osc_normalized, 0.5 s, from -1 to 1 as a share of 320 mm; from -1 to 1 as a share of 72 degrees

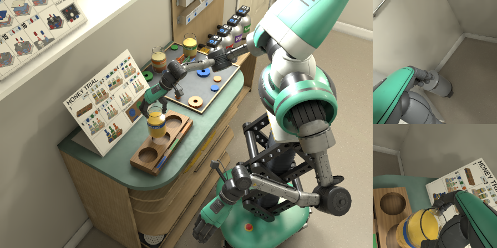R 534 -42 996, 0 -1 -100, 98 22 -1, 55, tips 15 11 125, 24 81 125, 7 81 125, -10 43 56, -22 42 51. L 351 455 970, -1 2 -100, -82 -57 0, 96, tips 15 12 123, 21 -106 124, 4 -106 125, -12 -107 122, -28 -104 102. Base. Camera 448 1001 2083, -3 -67 -74, -100 5 -1

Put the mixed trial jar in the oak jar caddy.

[0.117, 0.272, -0.038, -0.002, 0.001, 0.085, 0.17, 0.000, 0.000, 0.000, 0.000, 0.000, 0.000, 0.000, 0.000, 0.000, 0.000, 0.000, 0.000, 0.000, 0.000, 0.000, 0.000, 0.000, 0.000, 0.000, 0.000, 0.000, -1.00, 0.000, 0.000, 0.000, 0.000, 0.000, 0.000, 0.000, 0.000, 0.000, 0.000, 0.000, 0.000, 0.000, 0.000, 0.000, 0.000, 0.000, 0.000]
